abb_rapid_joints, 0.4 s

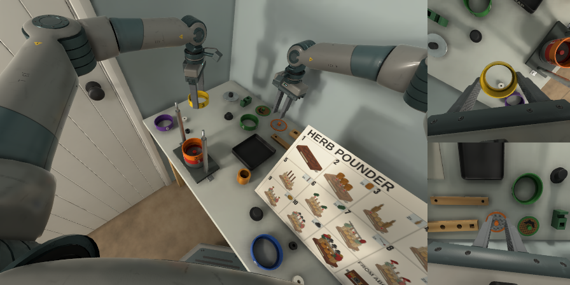R joints 94 24 -110 68 -79 75 -86, 741 -194 96, -1 0 -100, 80 61 0, 31. L joints 96 25 -102 75 -82 82 -44, 722 161 153, 0 0 -100, -100 5 0, 89. Torso joints 707. Base. Head 8 52. Camera 132 10 625, 61 9 -79, 14 -99 0
T_ROB_R: MoveAbsJ [94.2,24.4,-109.8,68.2,-79.1,74.8,-85.6], vmax, fine, tool0;
T_ROB_R: g_MoveTo 31.2;
T_ROB_L: MoveAbsJ [95.9,24.9,-102.1,74.7,-82.4,82.0,-44.2], vmax, fine, tool0;
T_ROB_L: g_MoveTo 88.8;
Set_torso [707.0];
Set_base [0.0,0.0,0.0];
Set_head [8.1,52.0];

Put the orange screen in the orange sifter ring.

T_ROB_R: MoveAbsJ [93.3,24.6,-110.2,62.2,-78.5,74.9,-81.8], vmax, fine, tool0;
T_ROB_L: MoveAbsJ [95.9,24.9,-102.1,74.8,-82.3,82.0,-44.2], vmax, fine, tool0;
T_ROB_L: g_MoveTo 83.8;
Set_torso [706.0];
